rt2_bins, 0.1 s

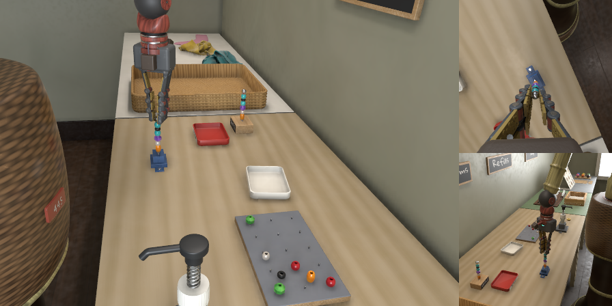R 266 449 145, 0 0 -100, -98 18 0, 14. Camera 471 -476 531, -1 88 -47, 100 4 5

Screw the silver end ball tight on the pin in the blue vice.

0 128 128 128 128 128 128 198
